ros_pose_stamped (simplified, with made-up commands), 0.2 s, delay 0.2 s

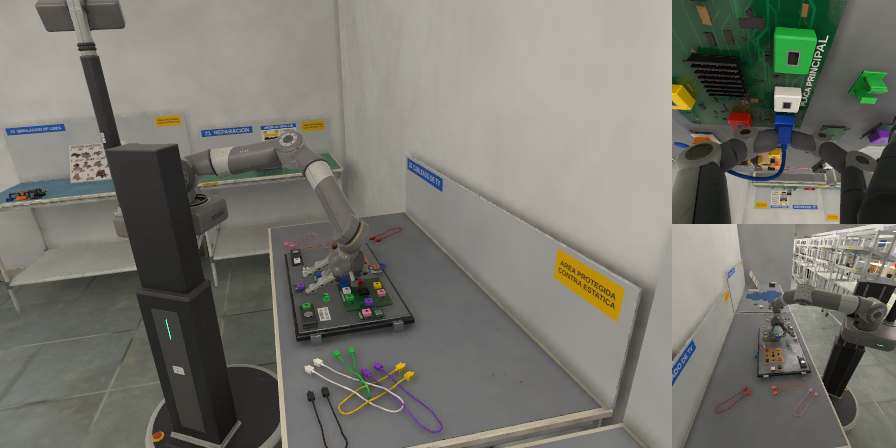R 83 -554 62, 46 29 -84, -52 86 1, 9, tips 0 -17 157, 30 126 156, 0 15 159, -30 126 156. Base. Camera -1065 -987 739, 87 34 -36, 34 -94 -6
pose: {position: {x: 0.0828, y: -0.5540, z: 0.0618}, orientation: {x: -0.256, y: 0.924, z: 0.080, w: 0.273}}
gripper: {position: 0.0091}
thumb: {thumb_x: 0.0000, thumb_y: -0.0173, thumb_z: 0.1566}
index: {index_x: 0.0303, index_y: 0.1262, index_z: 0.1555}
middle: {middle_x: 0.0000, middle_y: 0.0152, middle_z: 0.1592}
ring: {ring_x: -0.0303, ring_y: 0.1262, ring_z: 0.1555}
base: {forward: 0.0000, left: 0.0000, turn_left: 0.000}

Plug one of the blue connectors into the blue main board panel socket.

pose: {position: {x: 0.0828, y: -0.5534, z: 0.0629}, orientation: {x: -0.256, y: 0.923, z: 0.080, w: 0.274}}
gripper: {position: 0.0000}
thumb: {thumb_x: 0.0000, thumb_y: -0.0053, thumb_z: 0.1499}
index: {index_x: 0.0303, index_y: 0.1265, index_z: 0.1558}
middle: {middle_x: 0.0000, middle_y: -0.0040, middle_z: 0.1495}
ring: {ring_x: -0.0303, ring_y: 0.1266, ring_z: 0.1557}
base: {forward: 0.0001, left: 0.0000, turn_left: 0.000}
